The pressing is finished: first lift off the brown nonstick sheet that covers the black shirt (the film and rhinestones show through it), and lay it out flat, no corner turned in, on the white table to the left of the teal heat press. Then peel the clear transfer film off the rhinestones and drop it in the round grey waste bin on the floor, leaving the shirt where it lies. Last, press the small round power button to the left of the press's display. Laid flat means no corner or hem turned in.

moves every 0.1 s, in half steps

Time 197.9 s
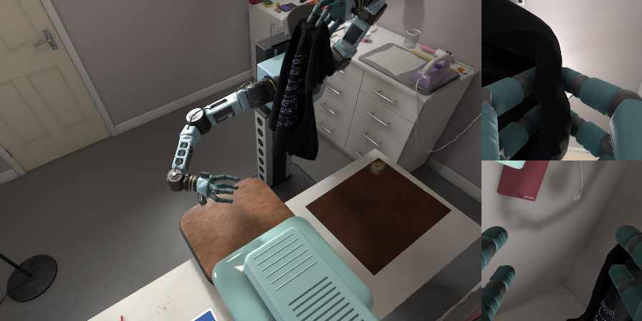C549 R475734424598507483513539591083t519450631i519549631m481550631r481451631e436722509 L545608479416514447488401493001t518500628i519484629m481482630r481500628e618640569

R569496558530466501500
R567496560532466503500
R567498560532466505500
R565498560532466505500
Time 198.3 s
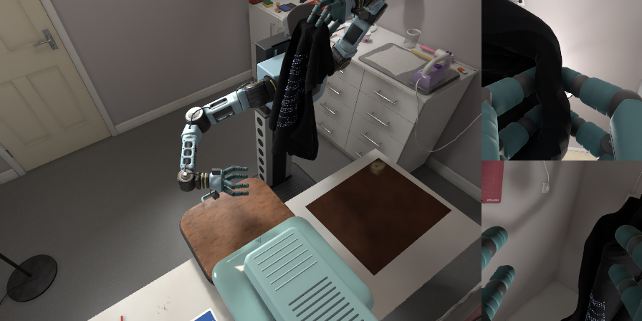C549 R487734434599509504494521598083t519450631i519550631m481550631r481451631e436719508 L545608479416513447488401493001t518500628i519484629m481482630r481500628e618640569

R563498557530468505500
R559500555528470507500
R551498549524474507500e502494484
R535498535518482504500
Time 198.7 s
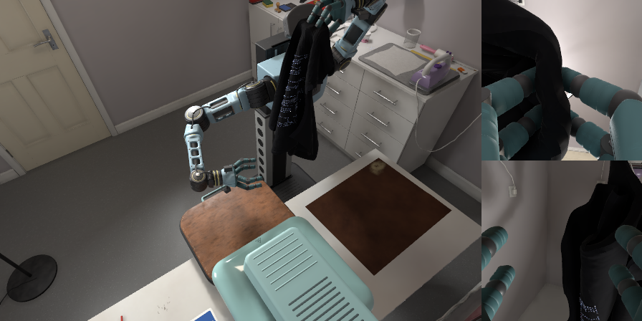C549 R497734443597510523477504597083t519450631i519550631m481550631r481450631e435717506 L545608479416514447488401493001t518500628i519484629m481482630r481500628e618640569

hold
hold
R500498504500498500500
hold
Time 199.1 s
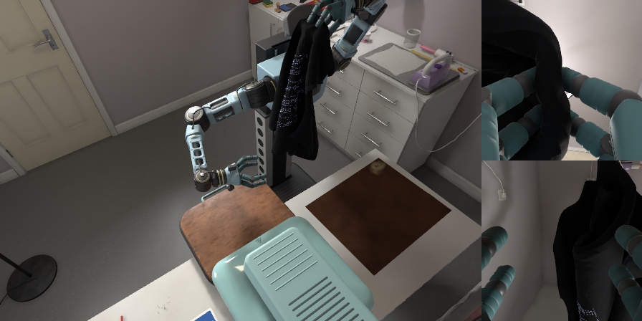C549 R499734446596510527473500596083t519450631i519550631m481550631r481450631e436717506 L545608479416514447488401493001t518500628i519484629m481482630r481500628e617640569

hold
hold
hold
R502502510500496500500 L506504508500506500500
R502506520500494500500 L510510510500514500500
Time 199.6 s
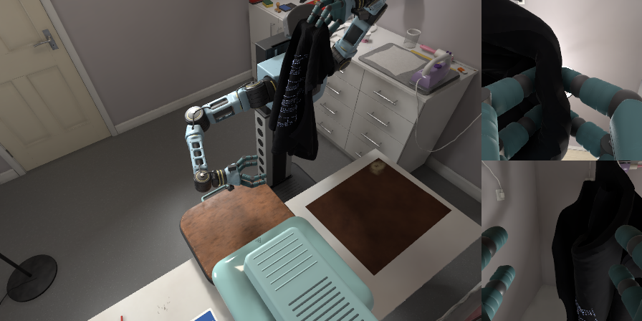C549 R499734446595510529471500596083t519450631i519550631m481550631r481450631e436717506 L545608480415514448488401493001t518500628i519484629m481482630r481500628e618641568

R503510526500490500500 L514514512500520500500
R503510528500490498500 L516514514500524500500
R501510528500490498500 L518514514500524500500
R501510528500490498500 L516514514500524500500
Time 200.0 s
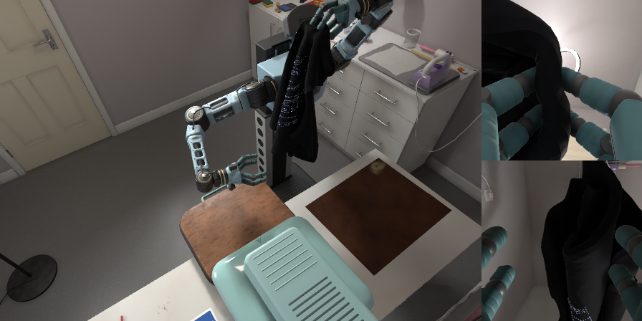C549 R499736450594509534466500594083t519450631i519550631m481550631r481450631e436717506 L548611481409514460487401494001t518500628i519484629m481482630r481500628e622643565

R499510528500488500500 L516516514500524500500
R501510528500488500500 L516516514500524500500
R501510528500488500500 L516516512500524500500
R501510528500490500500 L516514512500524500500
